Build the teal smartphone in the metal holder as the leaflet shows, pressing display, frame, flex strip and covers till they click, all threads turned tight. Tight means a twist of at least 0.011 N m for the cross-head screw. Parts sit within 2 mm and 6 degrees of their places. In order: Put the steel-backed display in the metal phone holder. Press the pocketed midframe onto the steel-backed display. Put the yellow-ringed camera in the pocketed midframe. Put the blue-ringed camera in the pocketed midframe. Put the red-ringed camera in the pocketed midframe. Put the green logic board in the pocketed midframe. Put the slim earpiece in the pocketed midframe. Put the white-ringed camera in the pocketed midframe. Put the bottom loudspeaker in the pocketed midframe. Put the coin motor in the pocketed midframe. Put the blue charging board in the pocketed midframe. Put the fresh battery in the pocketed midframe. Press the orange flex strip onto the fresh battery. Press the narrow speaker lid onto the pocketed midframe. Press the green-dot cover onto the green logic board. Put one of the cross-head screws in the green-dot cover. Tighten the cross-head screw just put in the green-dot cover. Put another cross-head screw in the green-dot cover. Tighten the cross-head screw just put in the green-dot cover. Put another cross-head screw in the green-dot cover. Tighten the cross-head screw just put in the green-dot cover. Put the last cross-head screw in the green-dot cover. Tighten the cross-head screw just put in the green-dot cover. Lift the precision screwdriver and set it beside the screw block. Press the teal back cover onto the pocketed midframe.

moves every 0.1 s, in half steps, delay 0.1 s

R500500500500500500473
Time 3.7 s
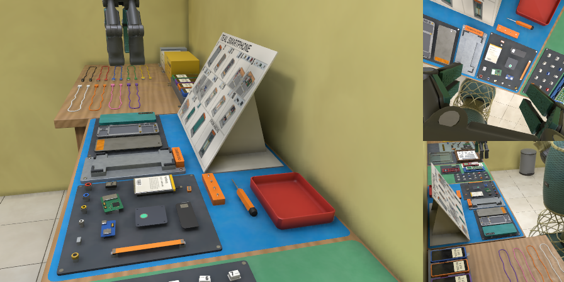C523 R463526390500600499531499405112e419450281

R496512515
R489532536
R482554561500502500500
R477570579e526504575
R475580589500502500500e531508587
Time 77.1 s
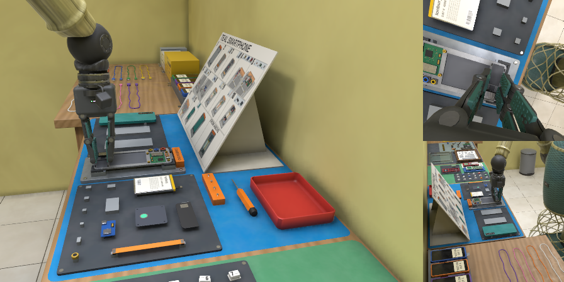C523 R439582417503599487403499475021e398440349

R498502499
hold
hold
R500504500
hold
hold
R500500500
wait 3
R500500500500500500510
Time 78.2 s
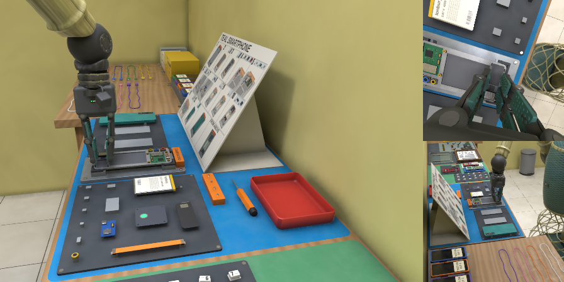C523 R439582417503599487403499475021e398440350

R500500500500500500505
hold
hold
R500498500
R498492499
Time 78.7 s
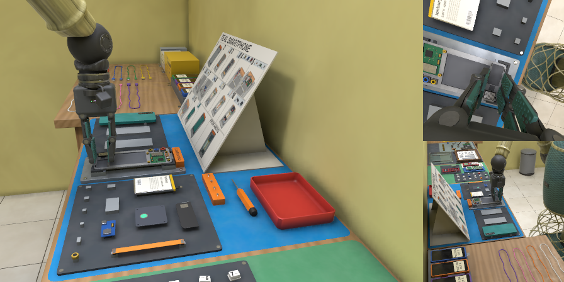C523 R439582417502599487403499475026e398440350

R501484490500500500490
R504478468
R510478438e496482445
R516488405e499480425
R520498381e499480417
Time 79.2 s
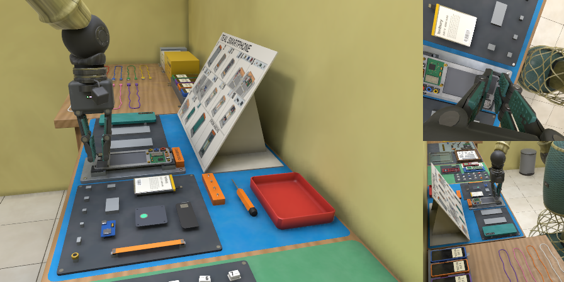C523 R441578407503599487403499475016e396437342

R522500376e495482414
R520498373e493484414
R521498371499500498500e490486413
R521500371e487490414
R521500371e487494416
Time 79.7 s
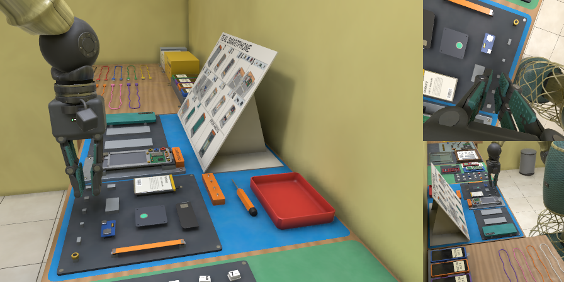C523 R447577373503599488403500475016e395432318

R522500374496500499500e484496417
R521498379e483500421
R517502395e486502434
R514510423e494502459
R508514453
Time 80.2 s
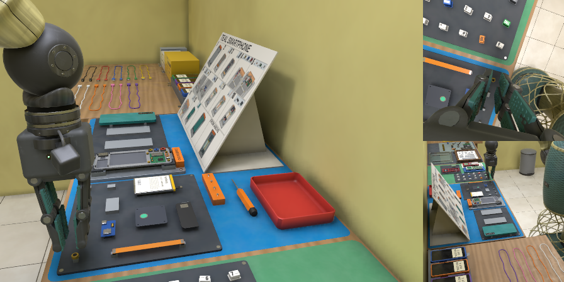C523 R452578342503599488403500475016e392432294

R505508481
hold
hold
hold
R498512506
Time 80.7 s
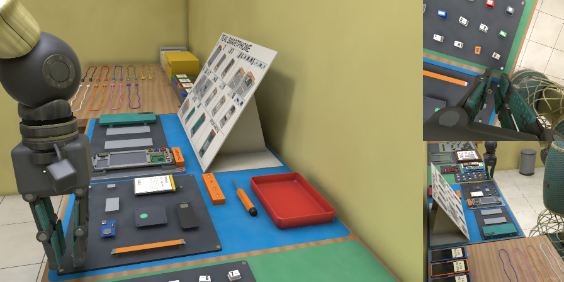C523 R453580338503599487403500475016e392433292

R496524509
R498526508
R499520504
hold
R500502500
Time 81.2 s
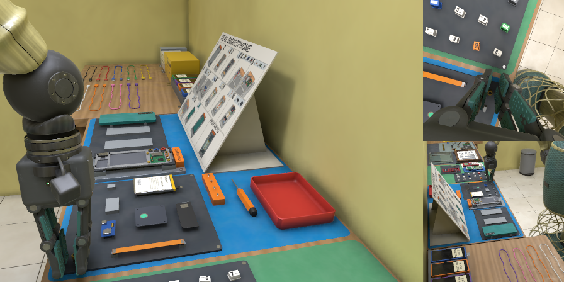C523 R452585340503599486403500475016e395433297

R500500500498500499492
hold
hold
hold
hold
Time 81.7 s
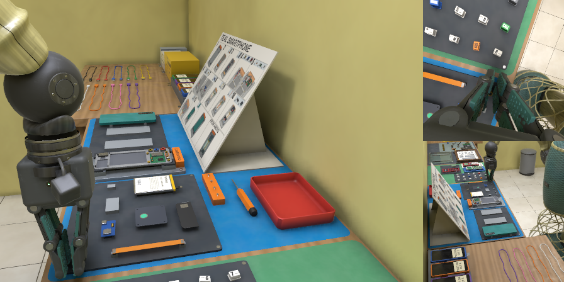C523 R452585340504599486403500475009e395433299

R499500502500500500497
hold
hold
hold
R500490500e498500483
R499478502e490498477
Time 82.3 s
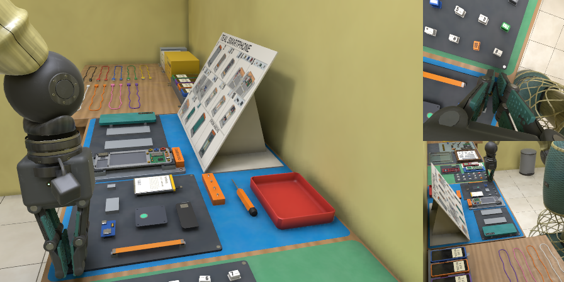C523 R452585340503599485403500475009e395433299

R496466515e481494487
R492460537e479490503
R489470574
R484490603
R481500619e516502583
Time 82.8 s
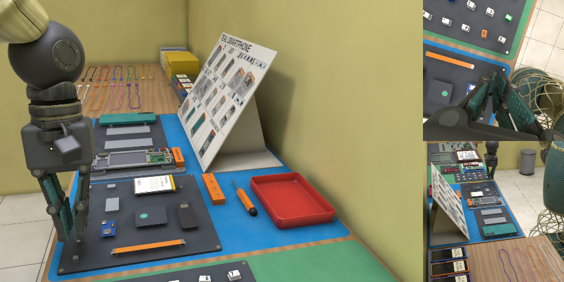C523 R450577351504599485403500475009e392431299

R480500623e517506579
R480500623e514508582
R478502624e511510584
R478502624e510514583
R481500623e506516582
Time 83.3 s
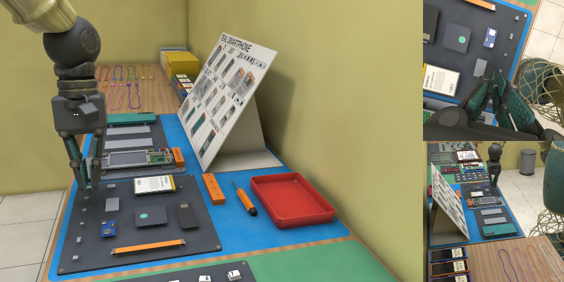C523 R445577384504599484403500476009e394433323

R481500621e506518580
R483502615e505518576
R485512589e508520564
R491520560
R496520530
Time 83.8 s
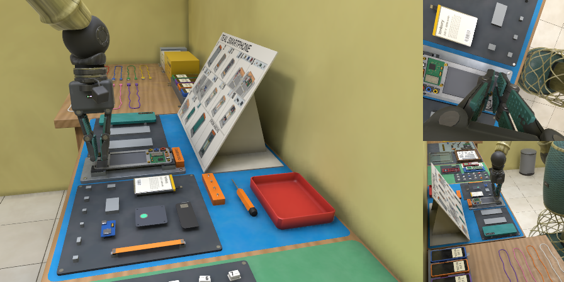C523 R440579412504599484403500475009e395437345

R499516510
R500508500
hold
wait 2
R500500500
R500502500
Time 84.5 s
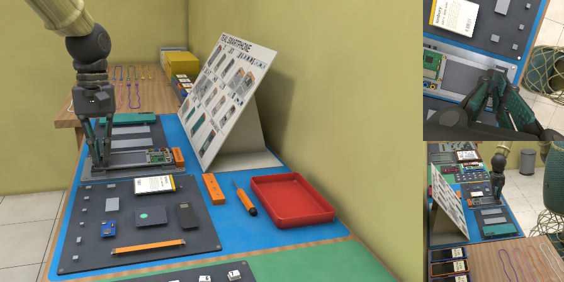C523 R440582414504599485403500475009e396439349

R500504500
R500504500
R500504500
R500504500
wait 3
R502502501
hold
R500502500
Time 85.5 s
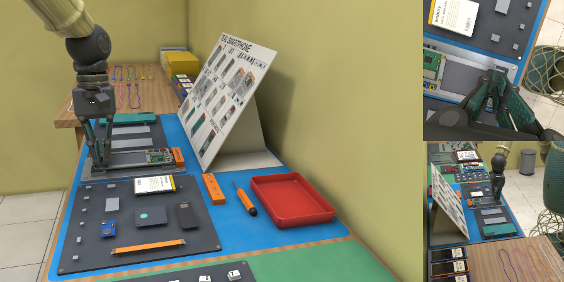C523 R440582414504599485403500475009e397439349

hold
R500504500
hold
hold
R500500500
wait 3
R500500500500500500505
hold
hold
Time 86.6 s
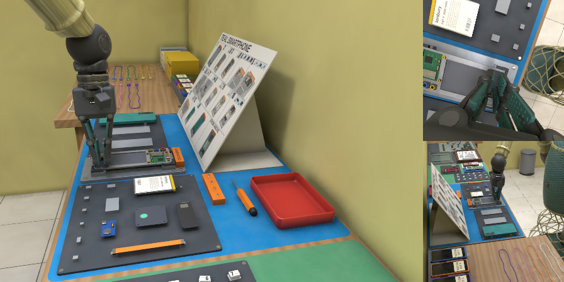C523 R440582414504599485403500475014e396439349

hold
R500500500
R500492500
R502484494498496499503
R508474475498486499500
R521472452496468499500e507486440
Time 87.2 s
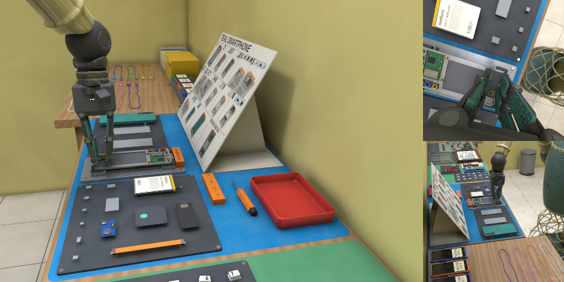C523 R440580413504599485404500473017e396439348

R534482418495440497500e521488412
R543496398493418496500e528490394
R544500394493408494500e528494383
R543500399494404492500e525500372
R540498401494404490500e522506361
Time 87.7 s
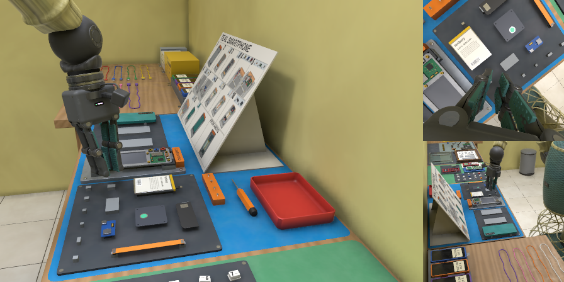C523 R451577390517598488441500419017e401436324

R540498401494406490500e518516350
R540500403496416491500e515526345
R538502409498428491500e497522367
R530506425500448494500e498522396
R519512451499470496500e508524428
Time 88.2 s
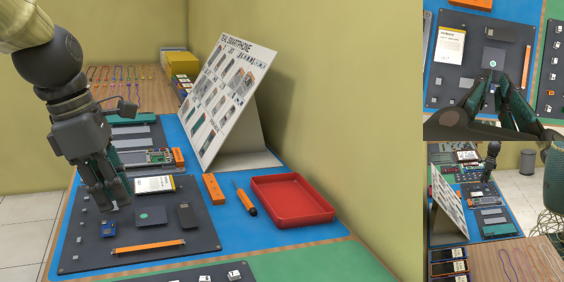C523 R462577364528596505516500401017e406441284

R510512476499488498500
hold
R499498502
hold
hold
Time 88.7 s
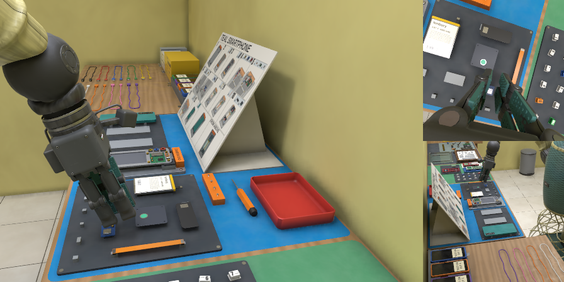C523 R463578360529595507524500403017e407444274

R496510499
R492522500499498502500
R494524500
R498520499
R498512499
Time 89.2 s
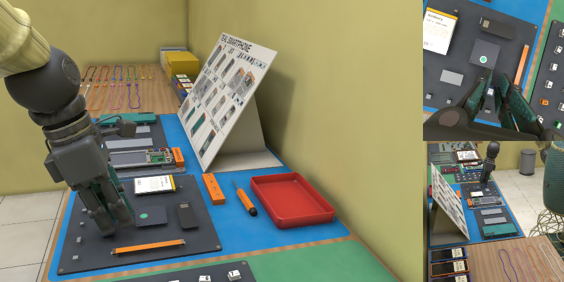C523 R463583359528596507525500403017e408444277

hold
hold
R500498500500500500492
hold
hold
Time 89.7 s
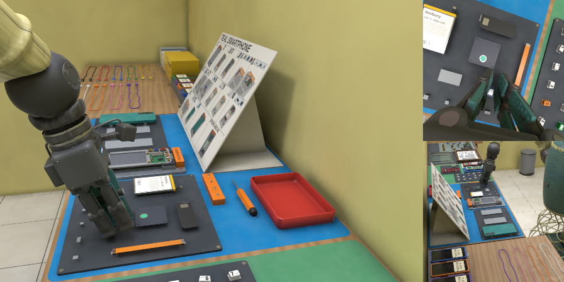C523 R462584359528596507525500403010e409444278

R500500500500500500497
hold
hold
R499490502
R497478503e489500485
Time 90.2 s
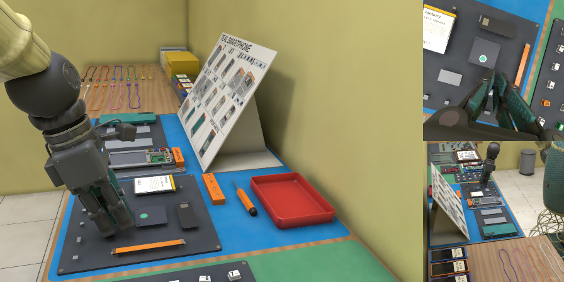C523 R462584359528596507525500403010e409444278

R495466511e486498484
R492460525e486492496
R481472557e496484538
R471488588500502500500e505480578
R465498604e507482599
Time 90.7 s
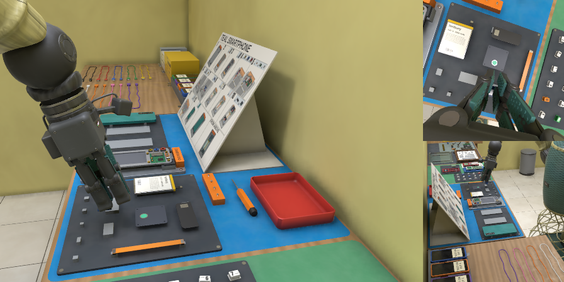C523 R459576368528596507525500403010e406442279

R462500608e507486601
R462500606502500501500e505490599
R464500606502502501500e502494596
R465500604e501496591
R467502597e501500583
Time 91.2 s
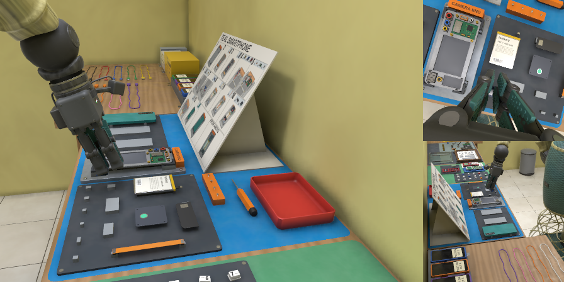C523 R449576397529596506523499403010e407438307

R475510572e501502568
R484518547
R492518523
R498514508
R500508500502500501500
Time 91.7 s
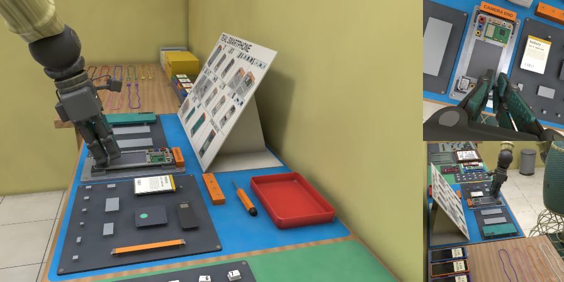C523 R444579411529596506523499403010e407439325

hold
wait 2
R500502500
R500504500499498502500
R500504500
R502504501
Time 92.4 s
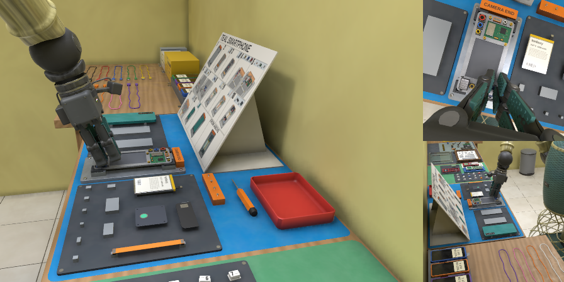C523 R444581411528596507524500403010e408440325

hold
R498502501
R498502499
R500502500
R500502500
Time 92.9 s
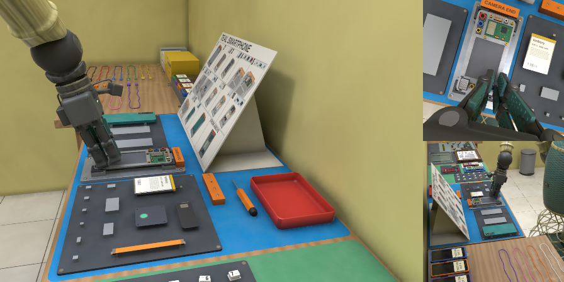C523 R444581411527596507524500403010e408440325

hold
hold
R500500500500500500505
hold
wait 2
R500496500
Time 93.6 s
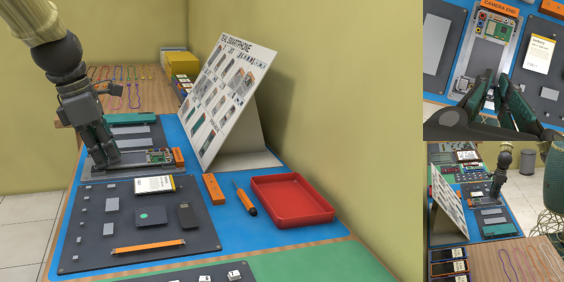C523 R444581411527596507524500403015e408440325

R500488500
R510480494499500502540
R529476485498500506540
R555482471496500514540e562536427
R581492457494500523535e594564409
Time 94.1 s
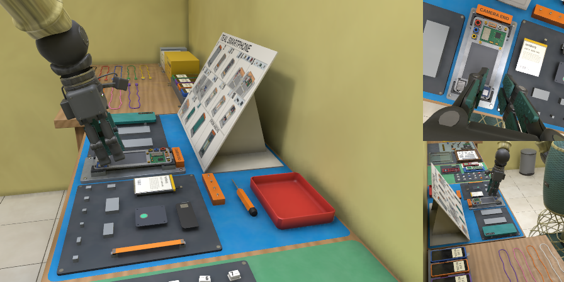C523 R448577408524597506524500403043e410441320

R594502448492498529500e600578408
R595506446492498529500e586576425
R575512459494500521500e562562454
R545526477497500512500e539540483
R519528490497500505500e522522502
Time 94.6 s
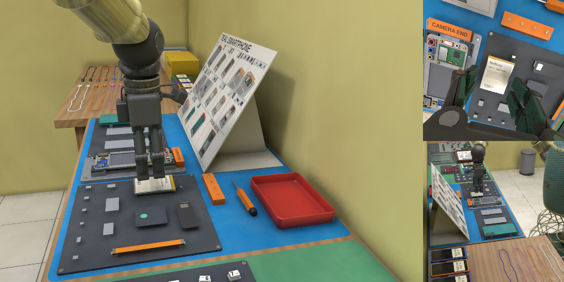C523 R471578397501600501525501403066e433459299

hold
hold
R498498499
hold
R499506502
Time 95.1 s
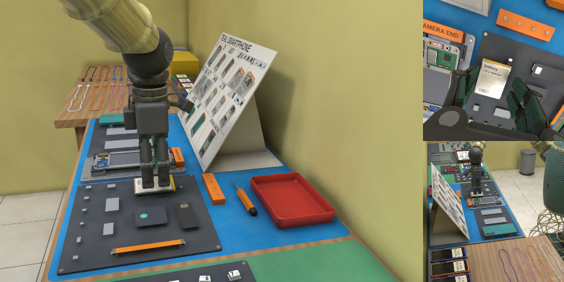C523 R472581396500600500525500403066e436462299

R497516503501500498500
R495524503
R498522501
R500514500
hold
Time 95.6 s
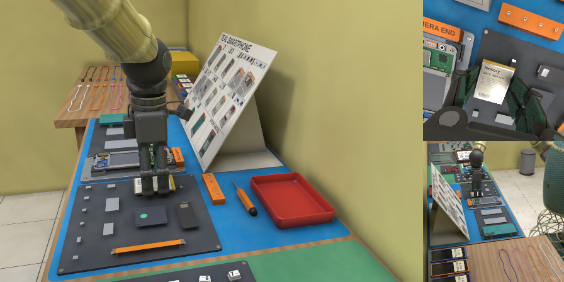C523 R472586396500600500525500403066e437463301

hold
R500498500500500500491
hold
hold
R499500502500500500495
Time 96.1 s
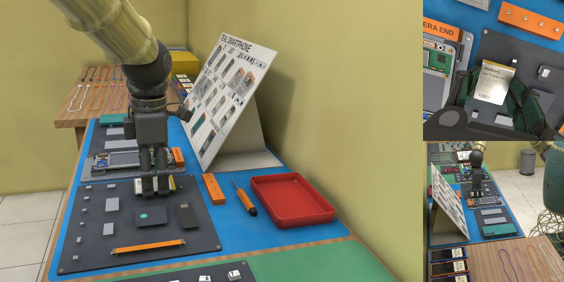C523 R472586396500600500525500403059e437463301

hold
hold
hold
R498490499
R498478501
R494466509
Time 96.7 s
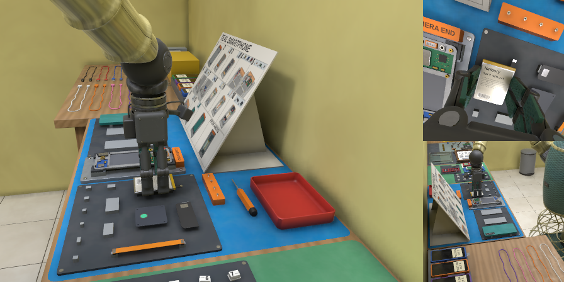C523 R471585396500600500525500403059e437463301

R484460523e488486505
R463470548e490486530
R444486572e491486560
R437498585e489488574
R440502581499500502500e489492574
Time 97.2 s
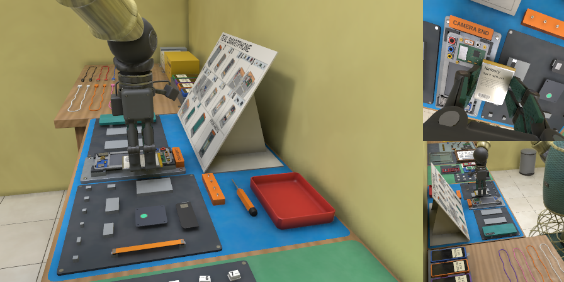C523 R462578408501600499525499403059e434459307

R453510560e495498559
R469518540e502502542
R484520521e505506522
R496516507
hold
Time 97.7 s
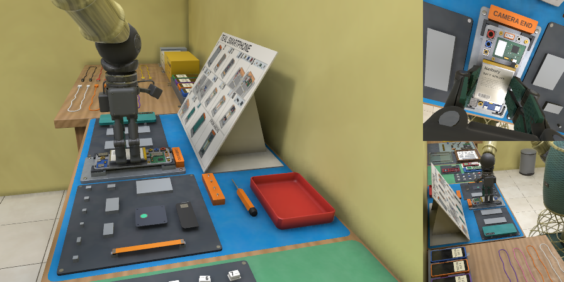C523 R453582420500600499525499403059e432458322

R501500498
hold
hold
R498500499
hold
R498502501
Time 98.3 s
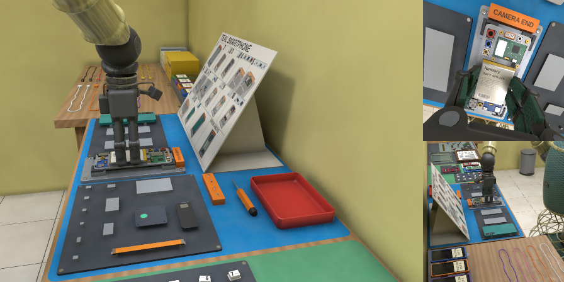C523 R453582420500600499525499403059e433458322

hold
R500504500
hold
R500502500
R500502500
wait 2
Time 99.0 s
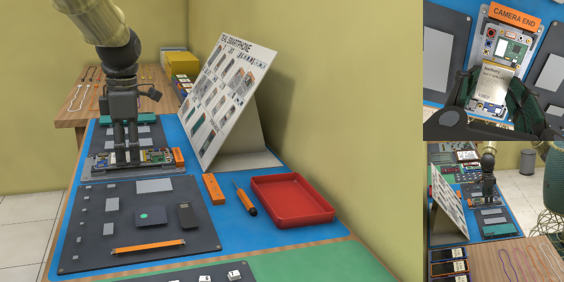C523 R453583420500600499525499403059e433459323

R500502500501500498510
R500502500501500498504
hold
hold
R500498500
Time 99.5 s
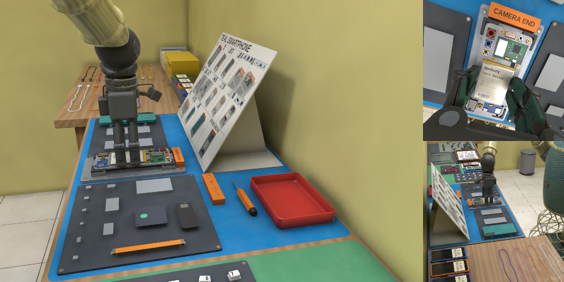C523 R453583420500600499525499403064e432458323

R500488500
R503480490500504500540
R508474471501512498540
R518480445501524496540e480478451
R528490416501538496533e474474442
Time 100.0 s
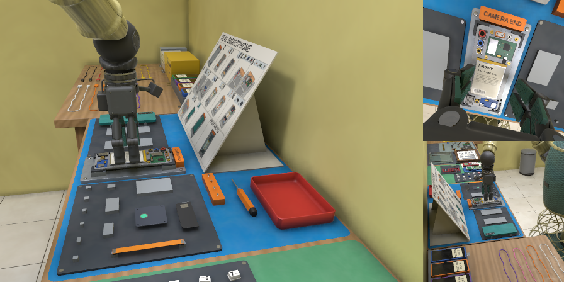C523 R454579416501600500519499402091e430456320

R534498399502552494500e460464446
R536498394498562491500e448458460
R536498392496570491500e442456475
R536498392496576491500e438456490
R537498390494578490500e441458503
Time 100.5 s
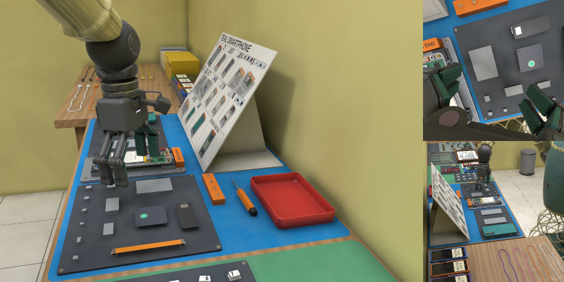C523 R464578388507600497464500407112e419447307

R537498390492578492500e447464515
R537500390491574494500e454472519
R537500390491570494500e464480518
R534500393491562496500e478486515
R532502401490552497500e489492510
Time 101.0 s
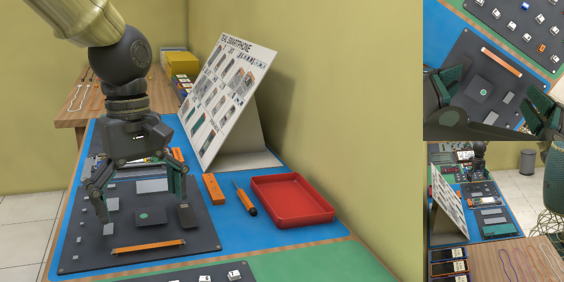C523 R474578358508599486412500452112e407438307

R526514422492538498500e501500511
R516528455494522498500e512506518
R506526483496510499500
R503512497
R500502500
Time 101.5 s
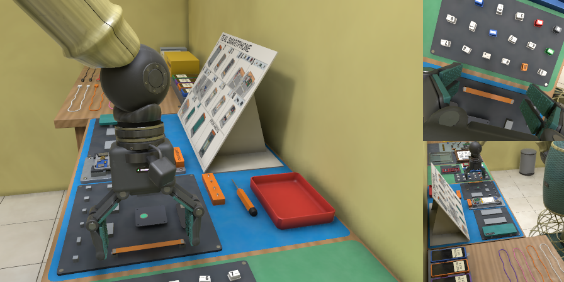C523 R479583344505598480403500476112e408439309

hold
hold
R497512505
R496524507
R498526506
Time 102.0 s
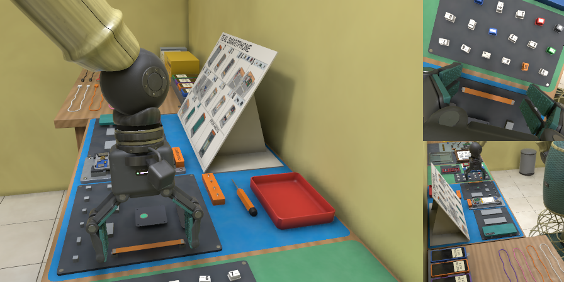C523 R478585344505598480403500475112e408439311

R499520504
R498510501
hold
hold
R500500500500500500489
hold
